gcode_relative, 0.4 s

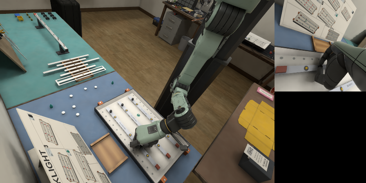R 494 53 819, 3 -3 -100, 75 -66 5, 4, tips 22 39 128, 24 69 131, 8 53 78, -13 50 70. Base. Camera 815 106 1469, -63 -32 -70, -64 74 23

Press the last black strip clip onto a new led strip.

G91 G1 X4.9 Y-12.4 Z17.6 A0.2 B0.0 C0.0 S10.5
M100 (thumb) 0.4 -1.5 -0.1
M100 (index) -1.0 7.5 -0.9
M100 (middle) 0.0 -0.8 9.1
M100 (ring) 0.0 -1.7 8.1
